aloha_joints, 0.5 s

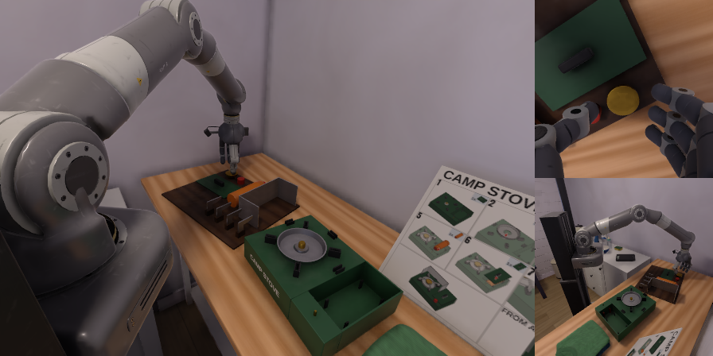R joints 3 63 -5 59 -10 65 -47, 788 -62 73, 5 2 -100, 94 34 5, 63, tips 0 -45 176, 30 42 178, 0 42 178, -30 42 178. Torso joints 817. Base. Camera -157 -255 508, 89 4 -46, 8 -100 5
[0.048, 1.099, -0.093, 1.030, -0.181, 1.137, -0.813, 0.41, 0.000, -0.045, 0.176, 0.030, 0.042, 0.178, 0.000, 0.042, 0.178, -0.030, 0.042, 0.178, 0.817, 0.000, 0.000, 0.000]

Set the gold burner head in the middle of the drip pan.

[0.053, 1.145, -0.085, 1.016, -0.170, 1.096, -0.809, 0.42, 0.000, -0.045, 0.176, 0.030, 0.042, 0.178, 0.000, 0.043, 0.177, -0.030, 0.042, 0.178, 0.817, 0.000, 0.000, 0.001]
